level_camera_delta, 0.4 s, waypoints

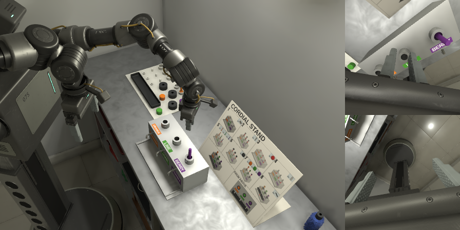R -247 661 608, 0 100 0, -21 0 -98, 110. L 72 935 847, 0 100 0, -37 0 -93, 24. Base. Camera 1171, 0 72 69, 100 0 0

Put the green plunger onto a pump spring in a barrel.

R500500499 L501534660501498501500
